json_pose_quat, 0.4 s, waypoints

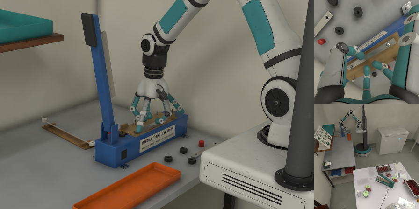R 559 -72 892, 0 0 -100, 100 8 0, 28, tips 0 -22 133, 113 -37 129, 13 18 133, -13 18 133, -112 -37 129. Base. Camera -454 1107 1498, 61 -72 -33, -75 -66 5
{"arm": {"position": [0.559, -0.072, 0.892], "rotation": [0.002, -0.680, -0.733, 0.001], "gripper": 0.028, "thumb": [0.000, -0.022, 0.133], "index": [0.113, -0.037, 0.129], "middle": [0.013, 0.018, 0.133], "ring": [-0.013, 0.018, 0.133], "little": [-0.112, -0.037, 0.129]}, "base": [0.000, 0.000, 0.000]}

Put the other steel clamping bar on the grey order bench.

{"arm": {"position": [0.559, -0.073, 0.875], "rotation": [-0.001, -0.681, -0.732, 0.003], "gripper": 0.017, "thumb": [0.000, -0.016, 0.133], "index": [0.113, -0.037, 0.128], "middle": [0.010, 0.013, 0.133], "ring": [-0.010, 0.014, 0.133], "little": [-0.113, -0.037, 0.128]}}
